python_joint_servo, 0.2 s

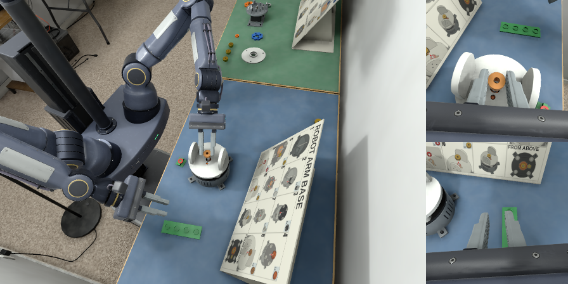R joints -37 -2 -46 134 87 8 58, 445 -218 137, 74 27 -62, 35 -94 0, 22. L joints 36 43 65 112 -38 26 152, 471 0 127, 27 -72 -64, -94 -35 0, 24. Torso joints 468. Base. Camera 728 -330 813, -31 45 -84, 89 45 -9
right.servo_j([-0.654, -0.032, -0.806, 2.337, 1.526, 0.143, 1.009])
right.gripper.move(0.022)
left.servo_j([0.623, 0.743, 1.137, 1.948, -0.655, 0.456, 2.653])
left.gripper.move(0.024)
torso.move(0.468)
base.move(0.000, 0.000, 0.000)

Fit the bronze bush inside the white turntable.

left.servo_j([0.628, 0.757, 1.132, 1.951, -0.655, 0.447, 2.646])
left.gripper.move(0.000)
